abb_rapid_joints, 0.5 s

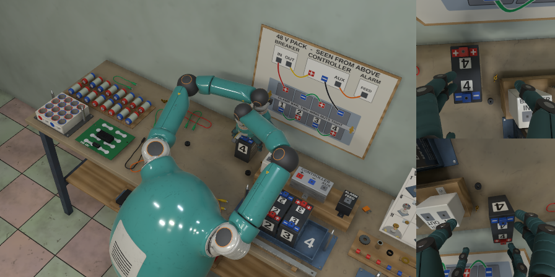R joints 146 24 -95 83 -71 72 162, 471 143 188, 30 6 -95, -25 97 -1, 102, tips 0 -60 145, 12 59 147, -12 59 147. L joints 124 63 -82 95 -87 88 -17, 577 173 188, 29 7 -96, 25 -97 1, 103, tips 0 61 145, 12 -59 147, -12 -59 146. Torso joints 420. Base. Camera -508 -768 1603, 44 53 -73, 80 -59 5
T_ROB_R: MoveAbsJ [146.0,24.2,-95.0,83.2,-70.7,72.4,161.7], vmax, fine, tool0;
T_ROB_R: g_MoveTo 102.4;
T_ROB_R: Set_thumb [0.0,-60.4,145.3];
T_ROB_R: Set_index [11.5,59.0,146.7];
T_ROB_R: Set_middle [-11.5,59.3,146.5];
T_ROB_L: MoveAbsJ [124.4,63.4,-82.1,95.0,-86.5,87.6,-16.9], vmax, fine, tool0;
T_ROB_L: g_MoveTo 102.7;
T_ROB_L: Set_thumb [0.0,60.7,145.3];
T_ROB_L: Set_index [11.5,-59.0,146.8];
T_ROB_L: Set_middle [-11.5,-59.2,146.5];
Set_torso [419.9];
Set_base [0.0,0.0,0.0];

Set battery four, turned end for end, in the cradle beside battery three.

T_ROB_R: MoveAbsJ [146.0,24.5,-95.0,83.6,-70.8,72.2,161.8], vmax, fine, tool0;
T_ROB_R: g_MoveTo 103.0;
T_ROB_R: Set_thumb [0.0,-61.1,145.3];
T_ROB_R: Set_index [11.5,60.0,146.6];
T_ROB_R: Set_middle [-11.5,59.5,146.3];
T_ROB_L: MoveAbsJ [124.5,63.2,-82.1,94.9,-86.5,87.8,-16.7], vmax, fine, tool0;
T_ROB_L: g_MoveTo 102.8;
T_ROB_L: Set_thumb [0.0,60.9,145.3];
T_ROB_L: Set_index [11.5,-59.4,146.7];
T_ROB_L: Set_middle [-11.5,-59.1,146.3];
Set_base [11.5,12.1,5.8];
